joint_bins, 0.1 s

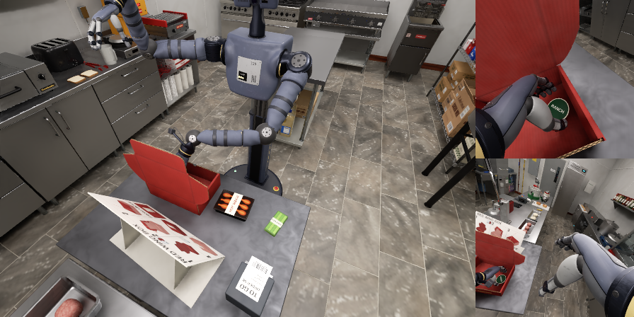R joints 85 59 -25 97 76 -101 36, 520 -361 562, 23 29 -93, 97 -8 21, 96, tips 15 -12 123, 21 106 124, 4 106 125, -13 107 122, -28 104 102. L joints 52 0 -71 67 15 -57 82, 618 -137 59, 8 -37 -93, -100 -8 -5, 68, tips 15 -5 124, 21 -88 125, 4 -88 126, -12 -89 122, -28 -90 109. Torso joints 821. Base. Camera 1053 475 845, -62 -35 -70, -50 87 0

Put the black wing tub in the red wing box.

127 128 128 128 128 128 128 255 128 128 128 128 128 128 128 128 128 128 128 128 128 128 128 134 129 129 135 134 119 128 182 128 128 128 128 128 128 128 128 128 128 128 128 128 128 128 129 128 128 128
